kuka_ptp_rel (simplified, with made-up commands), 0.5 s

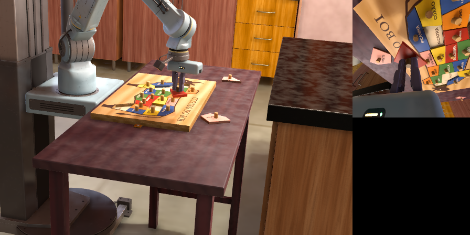R joints 44 32 21 96 -31 63 -113, 514 -266 100, 0 -1 -100, -98 22 -1, 11. Torso joints 466. Base. Camera 846 -1803 575, -20 92 -35, 97 23 5

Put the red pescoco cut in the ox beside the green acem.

PTP_REL {A1 -4.81, A2 -7.13, A3 9.49, A4 15.64, A5 -1.08, A6 -7.86, A7 -9.82}
GRIP(8.4)
